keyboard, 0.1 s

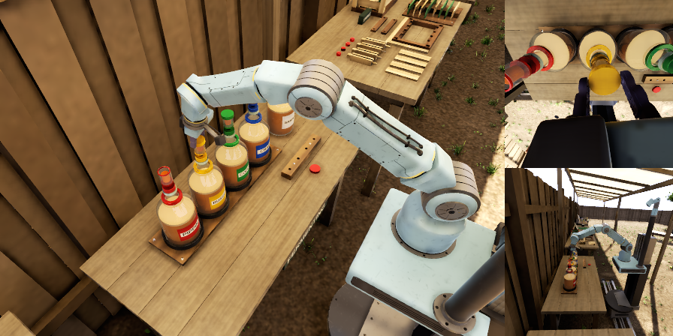R -194 706 752, -19 98 9, 39 -1 92, 42. Base. Camera 1050, -2 74 67, 100 3 0

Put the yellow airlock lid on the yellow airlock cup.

> r1 x14
